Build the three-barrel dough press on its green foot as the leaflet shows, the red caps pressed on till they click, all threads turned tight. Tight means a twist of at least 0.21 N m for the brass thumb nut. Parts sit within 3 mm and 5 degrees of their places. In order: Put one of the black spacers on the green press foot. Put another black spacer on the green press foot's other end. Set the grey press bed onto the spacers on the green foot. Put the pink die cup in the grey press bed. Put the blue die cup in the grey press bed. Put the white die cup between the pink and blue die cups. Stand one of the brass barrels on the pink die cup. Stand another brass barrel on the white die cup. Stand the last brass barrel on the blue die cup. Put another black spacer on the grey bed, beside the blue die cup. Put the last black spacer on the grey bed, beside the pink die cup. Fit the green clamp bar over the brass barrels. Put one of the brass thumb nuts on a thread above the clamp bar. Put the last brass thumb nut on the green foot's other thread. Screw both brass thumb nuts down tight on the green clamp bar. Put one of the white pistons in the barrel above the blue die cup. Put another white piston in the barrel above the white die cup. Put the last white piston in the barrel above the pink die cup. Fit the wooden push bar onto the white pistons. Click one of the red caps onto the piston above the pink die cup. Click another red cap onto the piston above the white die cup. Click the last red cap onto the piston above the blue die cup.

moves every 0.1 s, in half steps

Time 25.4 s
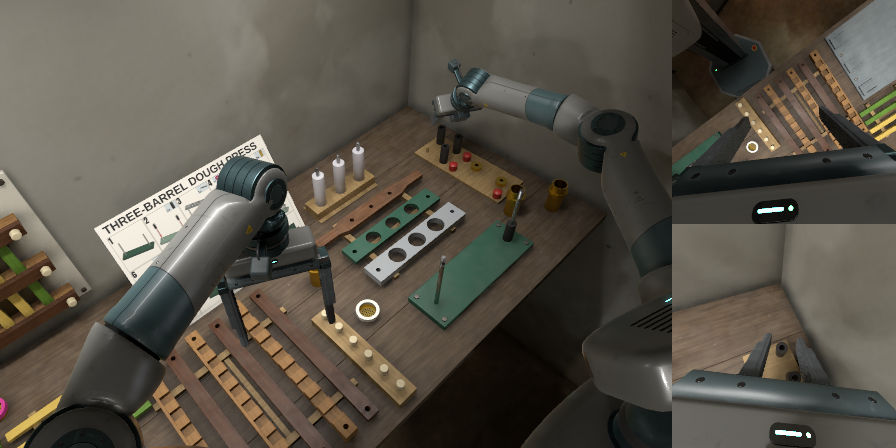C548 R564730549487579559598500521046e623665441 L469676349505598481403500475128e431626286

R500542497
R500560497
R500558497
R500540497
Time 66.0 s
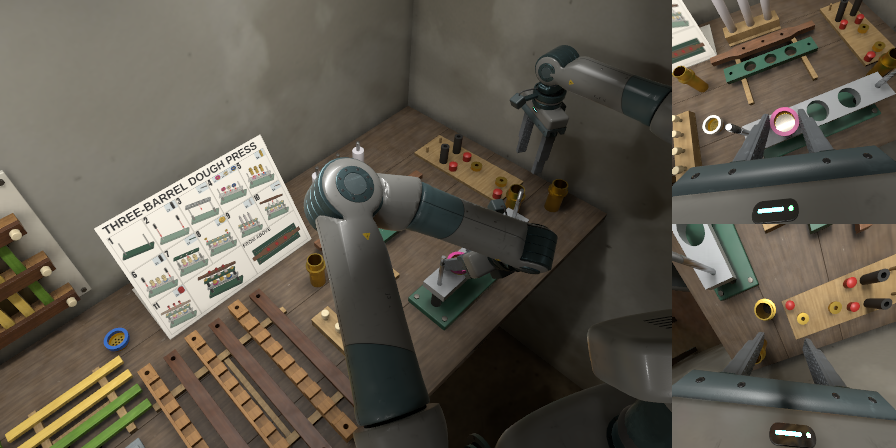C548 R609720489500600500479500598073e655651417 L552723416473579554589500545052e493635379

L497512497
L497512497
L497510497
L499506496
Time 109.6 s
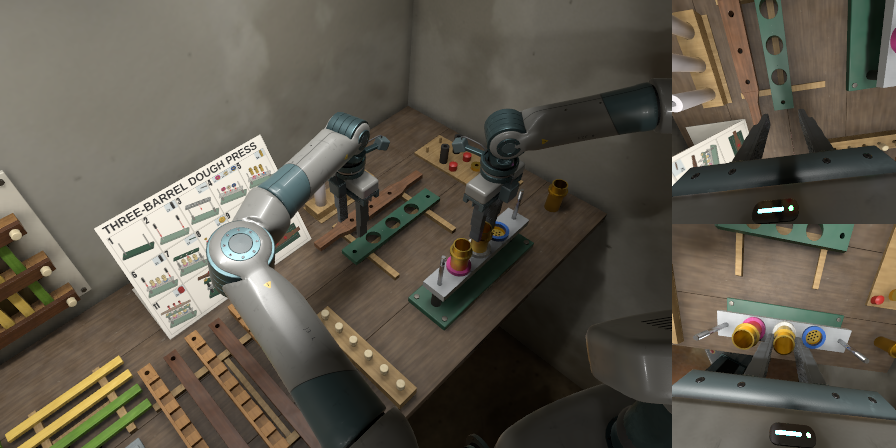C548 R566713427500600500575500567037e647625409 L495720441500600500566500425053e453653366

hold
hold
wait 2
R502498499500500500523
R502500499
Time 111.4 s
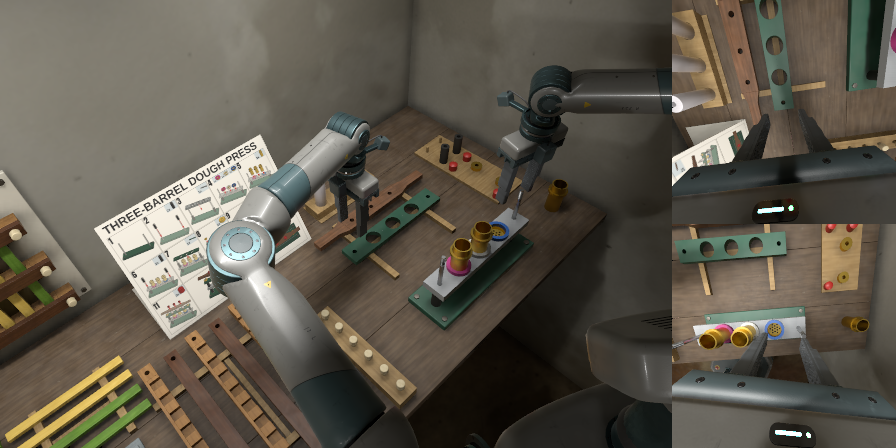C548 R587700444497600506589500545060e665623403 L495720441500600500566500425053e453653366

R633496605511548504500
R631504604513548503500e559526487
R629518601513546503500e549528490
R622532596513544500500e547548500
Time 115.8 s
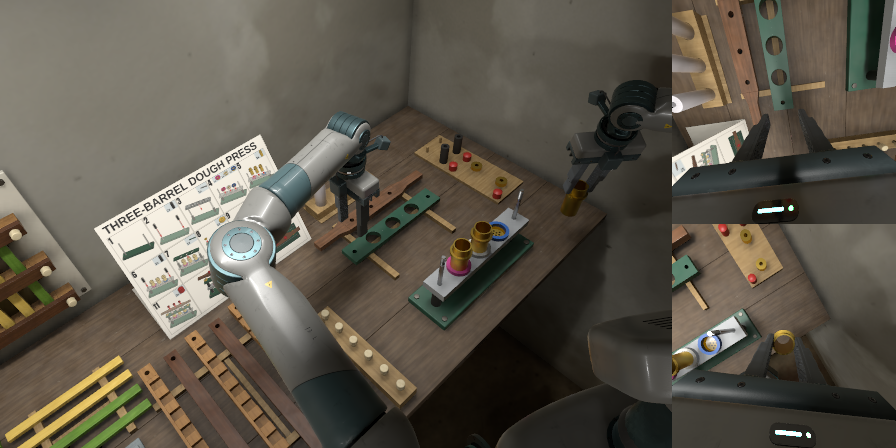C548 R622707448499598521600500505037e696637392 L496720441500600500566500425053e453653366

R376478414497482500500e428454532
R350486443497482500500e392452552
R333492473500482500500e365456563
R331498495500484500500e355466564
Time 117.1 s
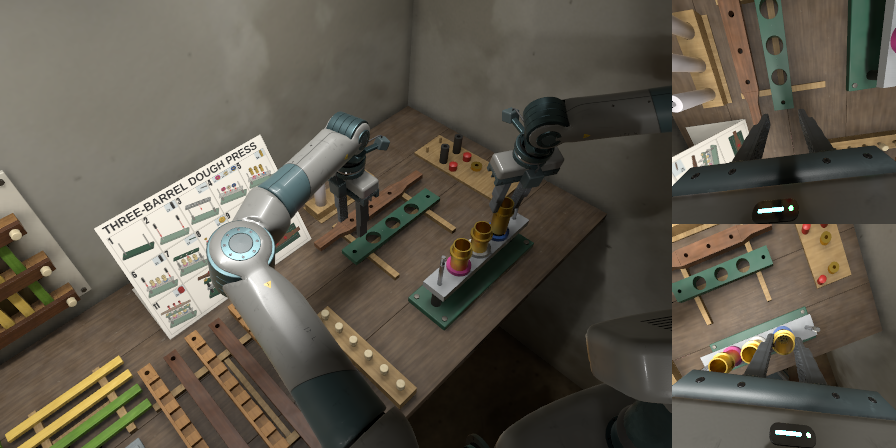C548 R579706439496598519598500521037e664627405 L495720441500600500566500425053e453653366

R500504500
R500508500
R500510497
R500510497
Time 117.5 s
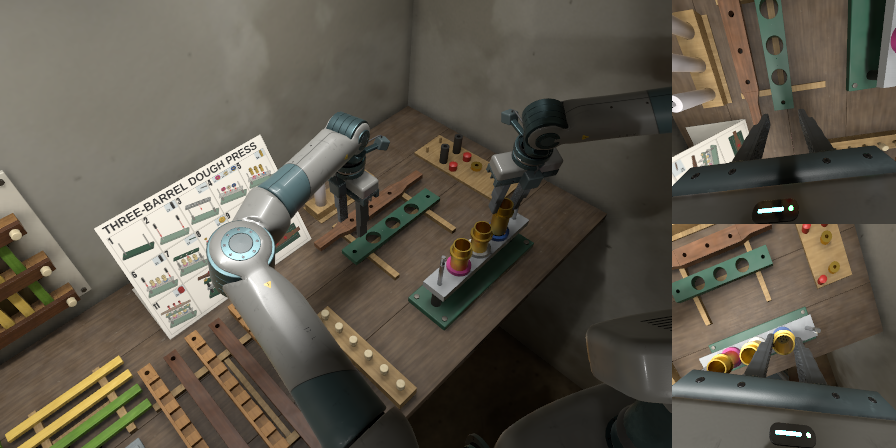C548 R579708439496598519598500520037e664628406 L495720441500600500566500425053e453653366

R500510497
R500512497
R500512497
R500512497
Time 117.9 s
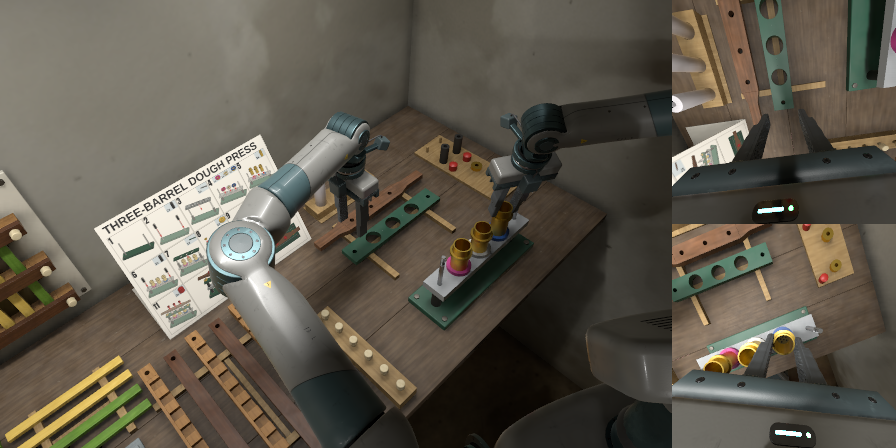C548 R579710439496598519598500521037e664629406 L495720441500600500566500425053e453653366

R499510498
R499510498
R500512497
R500510497
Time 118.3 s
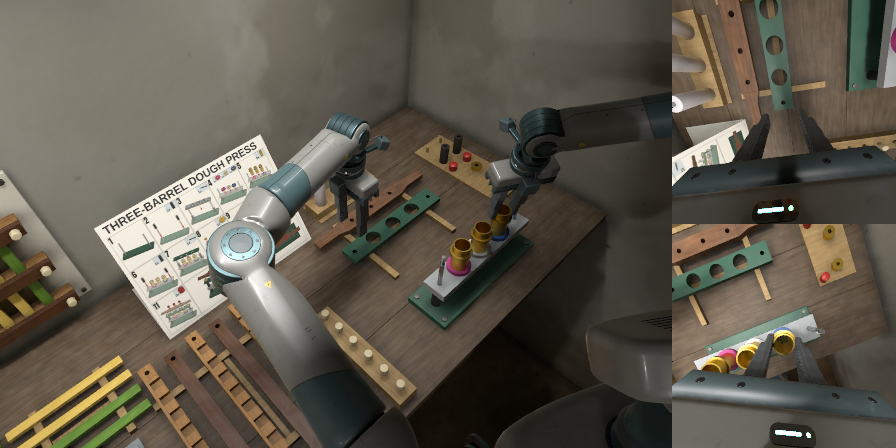C548 R579712439496598519598500520037e663630407 L495720441500600500566500425053e453653366

hold
R500496497
hold
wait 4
R502500499500500500510
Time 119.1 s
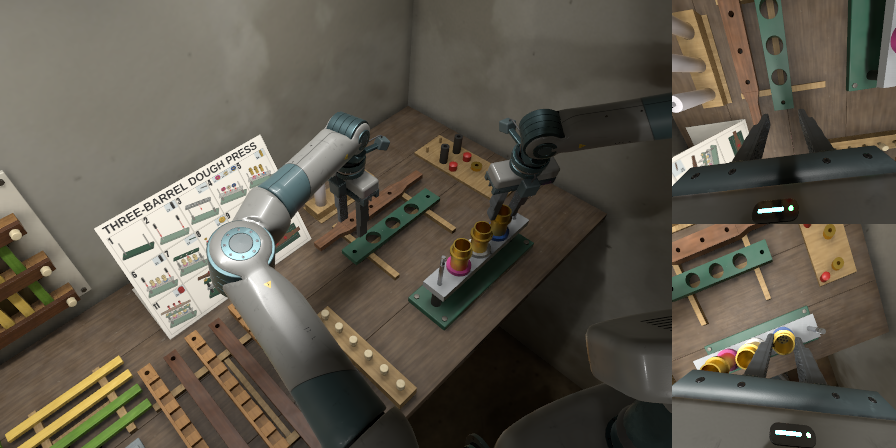C548 R579713439496598519598500520037e664630407 L495720441500600500566500425053e453653366

R502500499500500500509
hold
R500494497
R500472497
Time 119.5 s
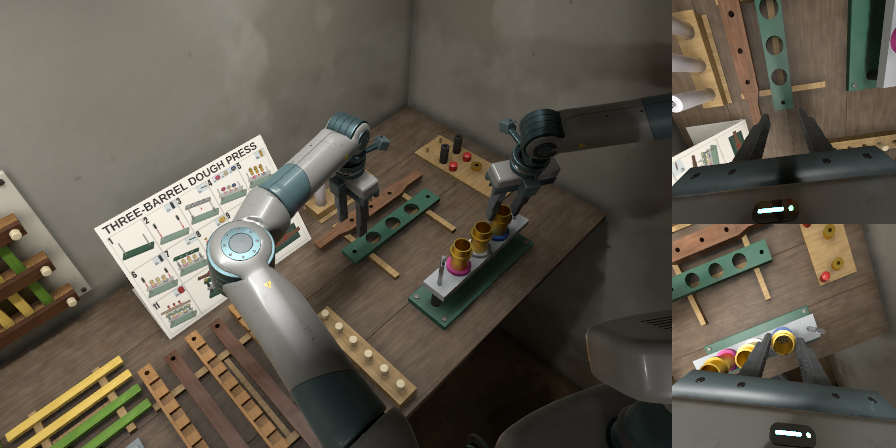C548 R579713439496598519598500520046e664630407 L495720441500600500566500425053e453653366

R498448501502500499500
R496446517504500499500
R491460539506500500500
R486488577511500501500
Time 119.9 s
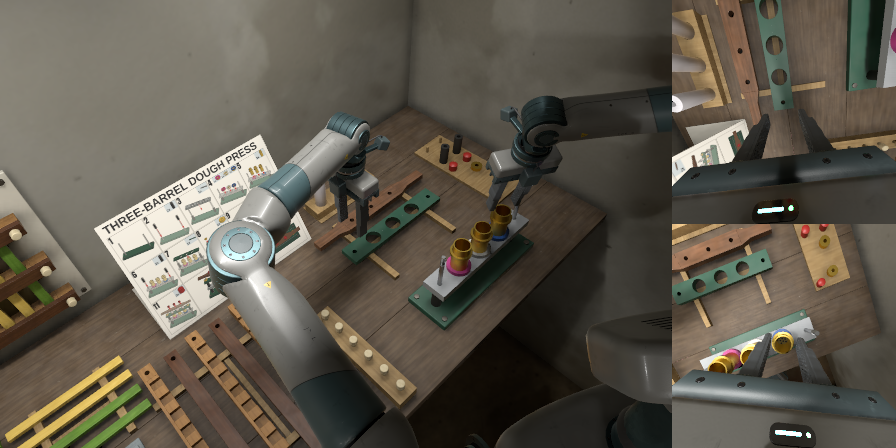C548 R579706441496598521598500521046e663628406 L495720441500600500566500425053e453653366

R480510613517500504500e467524523
R476528643522500505500e456534532
R473536658525500505500e449542535
R471540665525500505500e441550539
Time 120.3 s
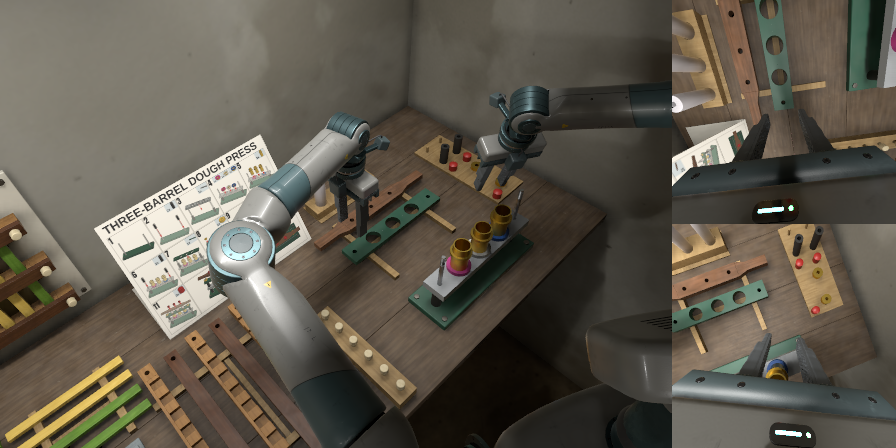C548 R575709462494595530598500520046e657632410 L495720441500600500566500425053e453653366

R471542668525500505500
R470544669528500505500
R470546669528500505500
R471546668528500505500
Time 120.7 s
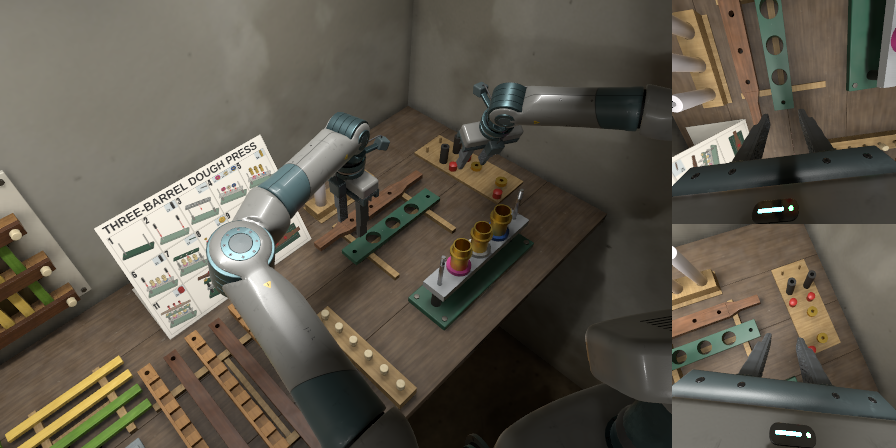C548 R570716488492591541598500520046e648641416 L495720441500600500566500425053e453653366

R471548668528500505500
R473548664528500505500e408584530
R474550655525500505500
R477546629522500505500
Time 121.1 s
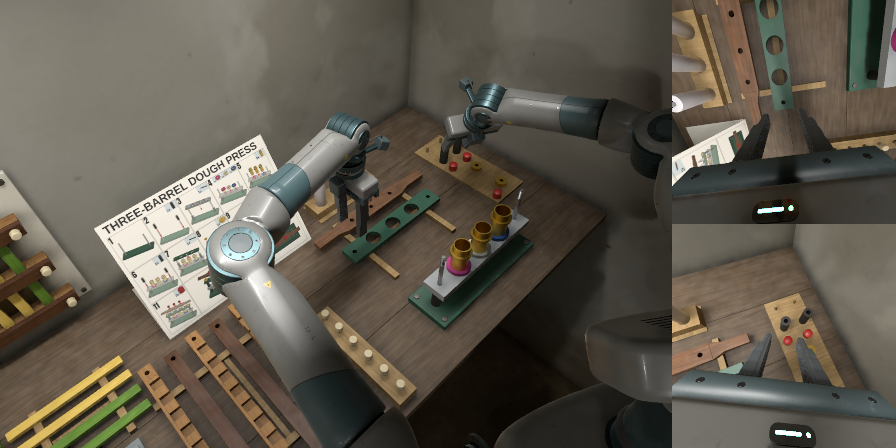C548 R565724515489584553598500520046e634653421 L495720441500600500566500425053e453653366

R483540598518500503500
R489526559
R496512529
hold
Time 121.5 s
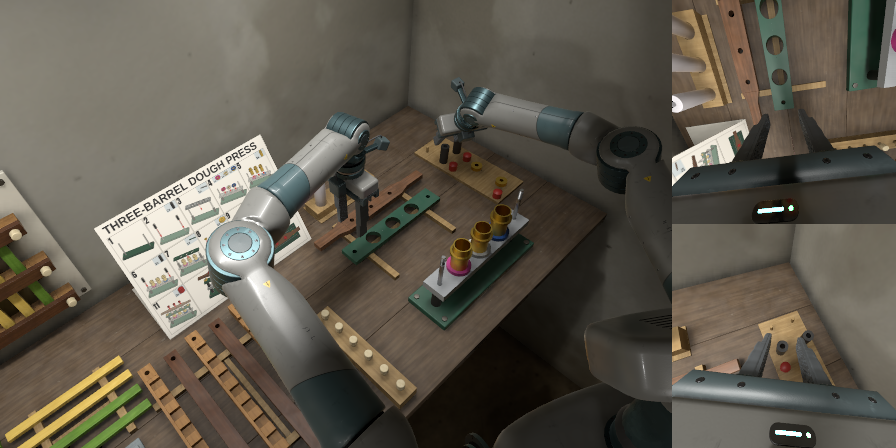C548 R563730527488581558598499520046e625662422 L495720441500600500566500425053e453653366

R500498500504500502500
hold
hold
hold
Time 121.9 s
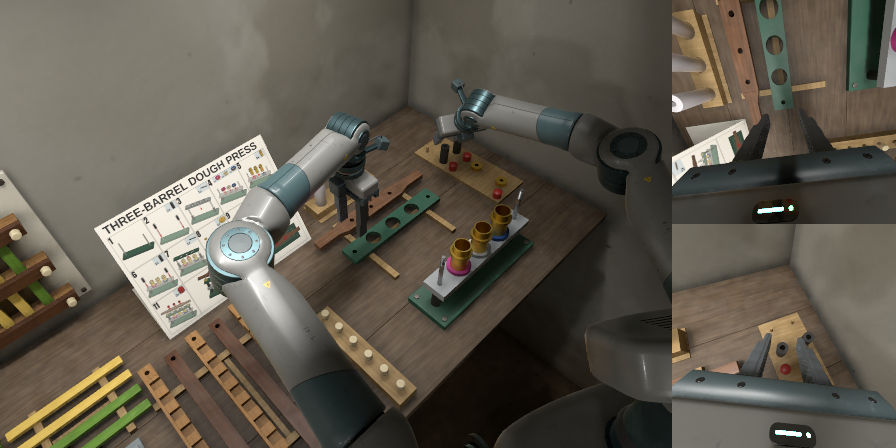C548 R563730528488580559598500520046e625662422 L495720441500600500566500425053e453653366

hold
hold
hold
R503496497
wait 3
R502520496
R500542497
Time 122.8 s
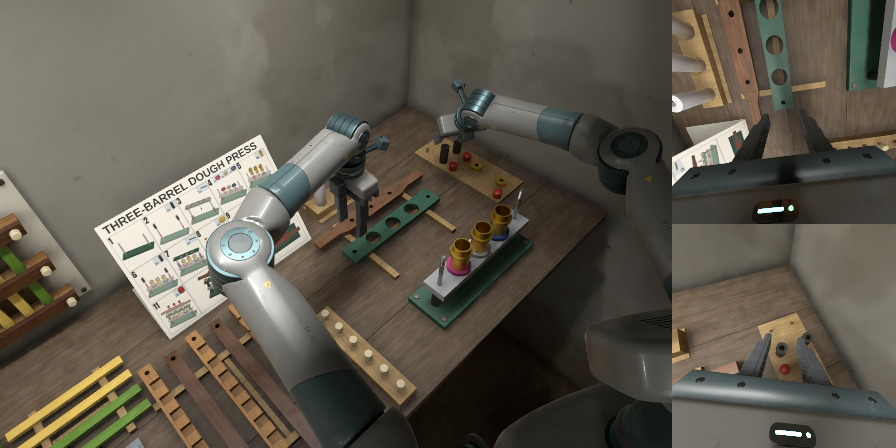C548 R563730528488579560598500520046e625663422 L495720441500600500566500425053e453653366

R500560497
R500558497
R500540497
hold
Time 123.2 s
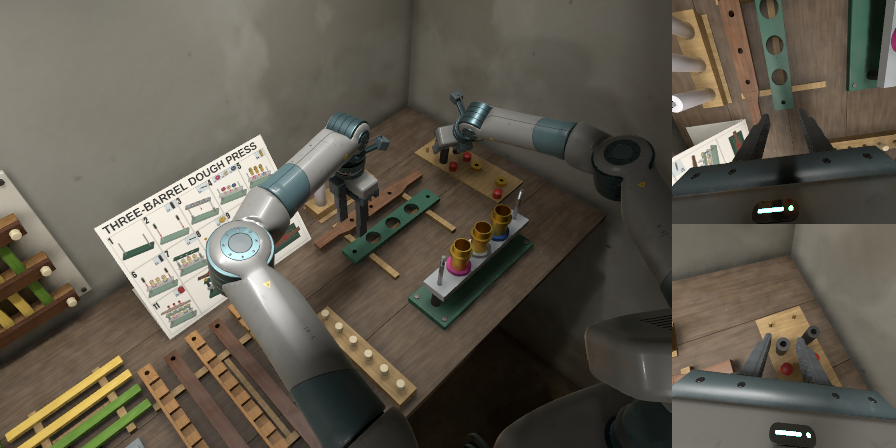C548 R563739528488580559598500520046e625668423 L495720441500600500566500425053e453653366

hold
hold
R502498496
hold
R502498496500500500460
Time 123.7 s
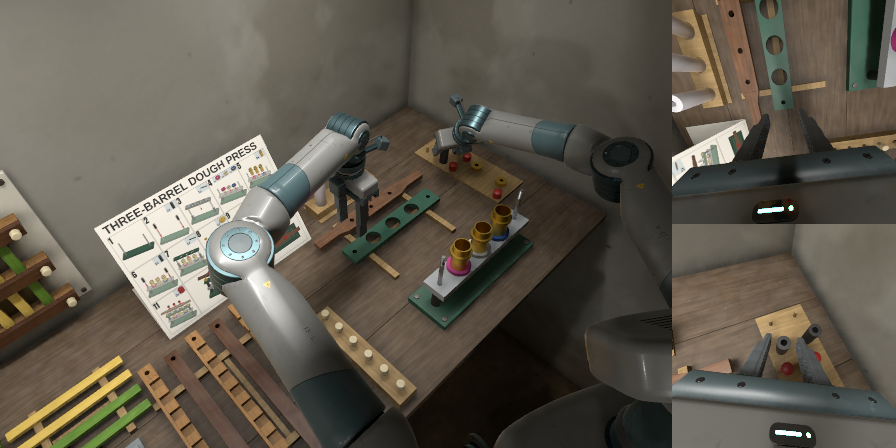C548 R563740528488579559598500520046e625668423 L495720441500600500566500425053e453653366

R502498496500500500460
R500498497500500500468
hold
R500496497
hold
R502480496
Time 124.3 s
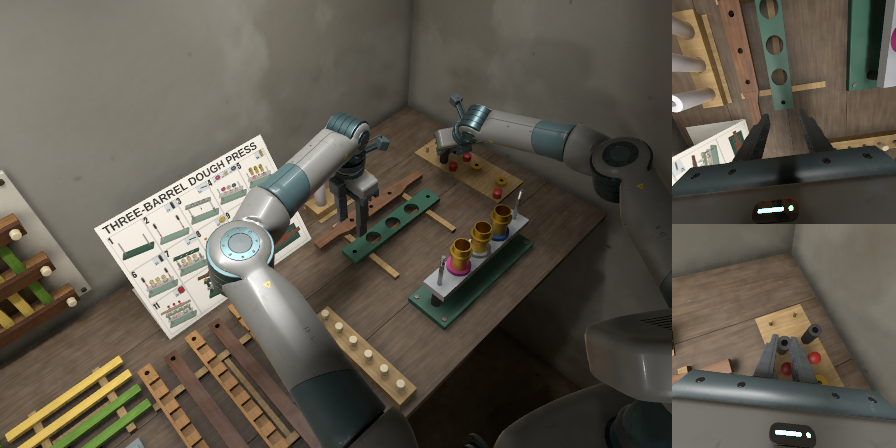C548 R563740528488580559598500520022e624668423 L495720441500600500566500425053e453653366

R502454496
R502434493
R504426486500502500500
R513430466500506500500
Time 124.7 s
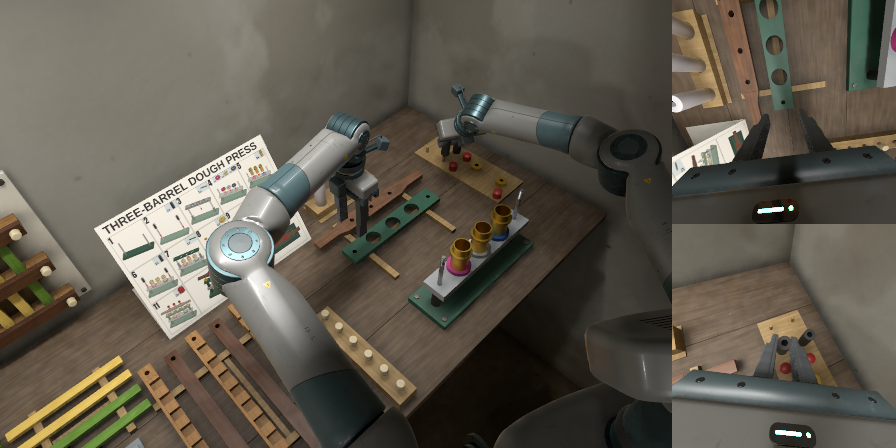C548 R563731527488579560598500520022e626664422 L495720441500600500566500425053e453653366

R524430438500512500500
R538430408500518500500e568412482
R547426382497524500500e575402474
R554424366497528500500e574400467
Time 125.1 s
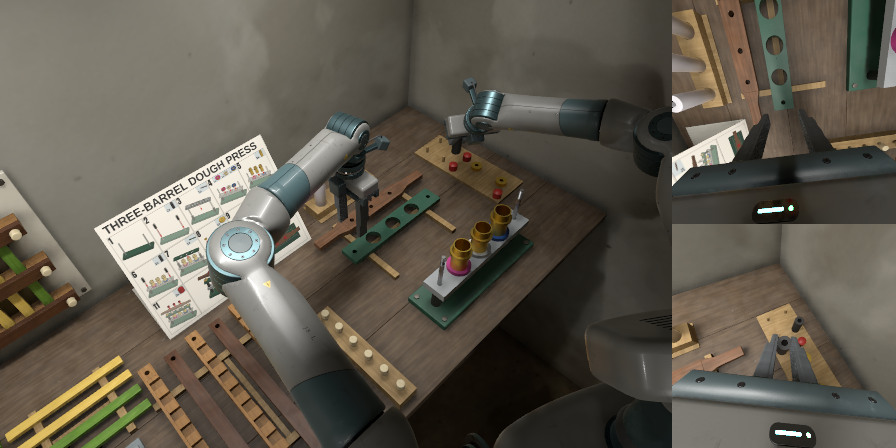C548 R569720513494579561599500510022e637650420 L495720441500600500566500425053e453653366

R557426356497530500500e570406462
R557426353499530498500
R558428352499530498500
R558428352497530500500
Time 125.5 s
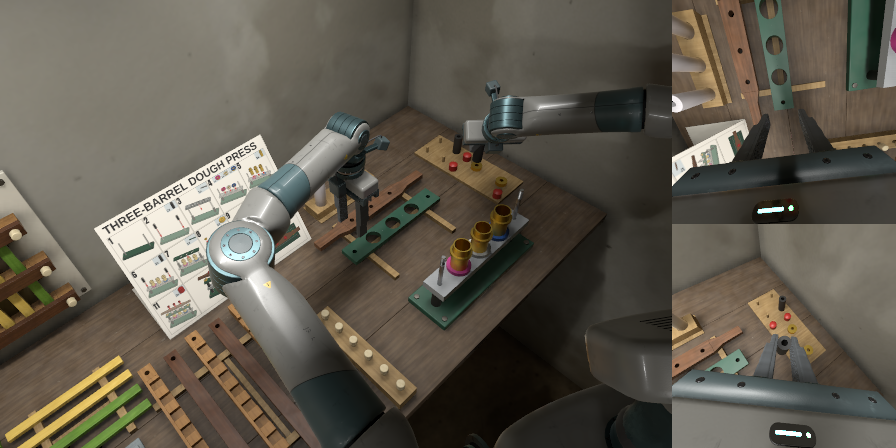C548 R578708491503579561600500494022e649635413 L495720441500600500566500425053e453653366

R560430351497532500500e545426454
R558432352497532500500e537428454
R558434355499532498500e531432453
R551446368499528498500e525444458
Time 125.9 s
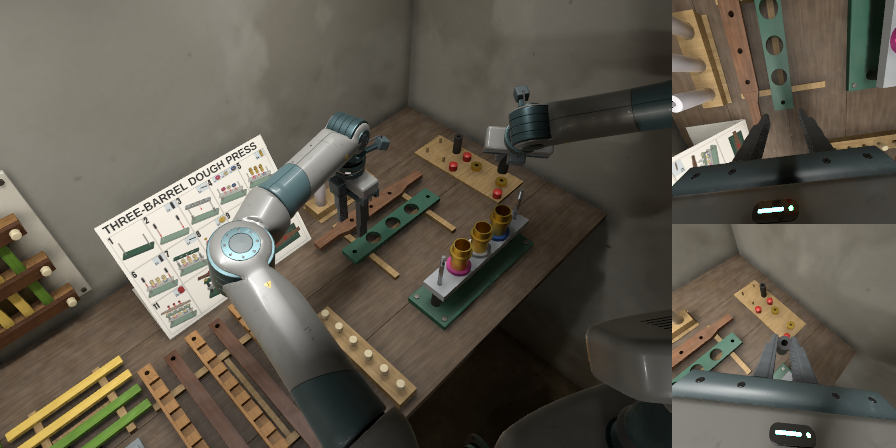C548 R587698468513579560598501478022e657623406 L495720441500600500566500425053e453653366

R544460390497522497500
R531476422496516498500
R518488453
hold
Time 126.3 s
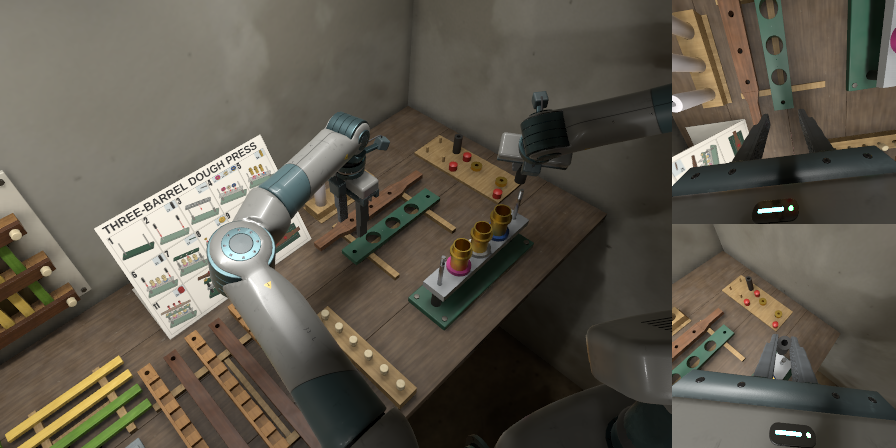C548 R592694456518580558595500470022e660617401 L495720441500600500566500425053e453653366

hold
R499498496500502500500
R500498497
hold
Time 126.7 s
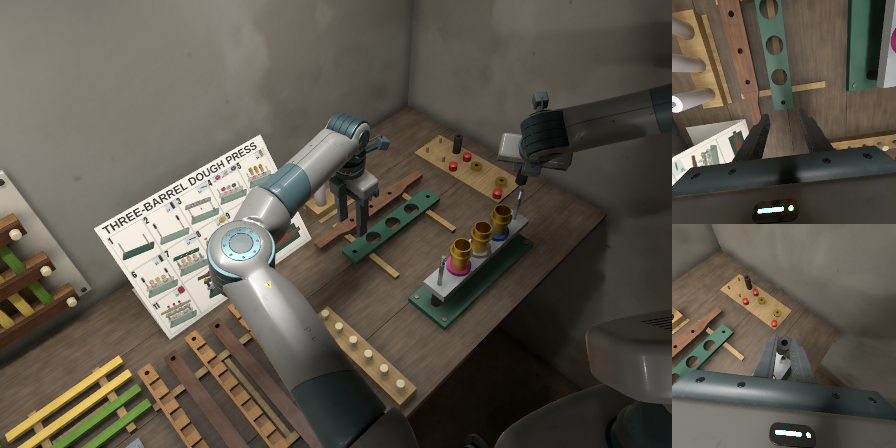C548 R592694456519580557595500469022e660617401 L495720441500600500566500425053e453653366

hold
hold
hold
R499500498
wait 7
R500498494
